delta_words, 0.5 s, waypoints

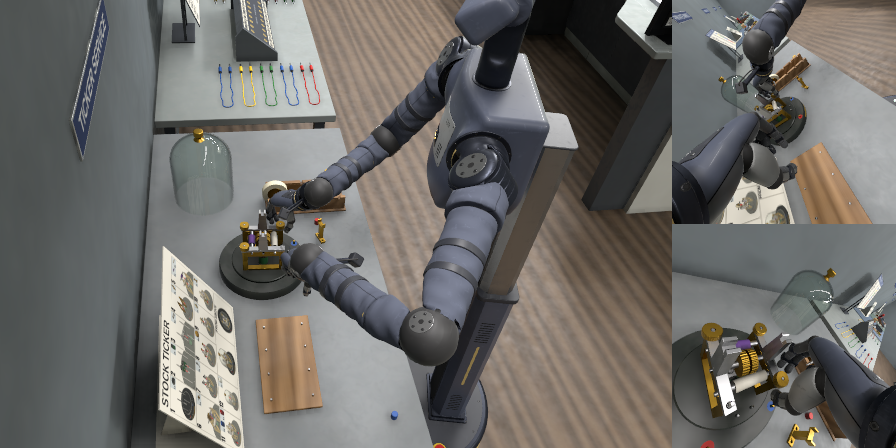R -65 1179 1190, -6 100 5, -74 -7 67, 34, tips 14 22 124, 24 72 125, 6 71 126, -9 40 62, -21 39 57. L 12 1069 888, 0 100 0, 16 0 -99, 15, tips 15 -25 124, 15 -68 126, 6 -43 74, -10 -40 66, -21 -39 60. Base. Camera 1311, 5 70 71, 100 -8 0

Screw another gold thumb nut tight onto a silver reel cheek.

R right 0 tipaway 0 close 30t501513500i500487500m500492500r499501504l500500502 L right 0 tipaway 0 close 1t500500500i499500500m500500500r500499499l500500500 B500500500
